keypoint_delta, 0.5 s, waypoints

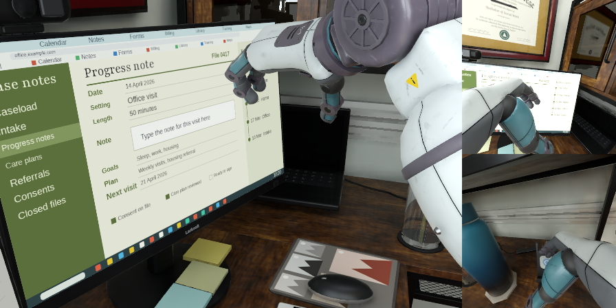R 725 360 699, -60 78 17, 28 0 96, 119, tips 21 -14 152, 30 130 154, 6 130 155. L 84 136 590, 15 73 66, 87 22 -44, 89, tips 22 -3 153, 30 -112 155, 6 -113 154. Camera 490, 0 35 94, 100 -1 0

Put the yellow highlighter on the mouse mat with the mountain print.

R500500500 L564548601485502485538543450t501474499i500519499m500515499
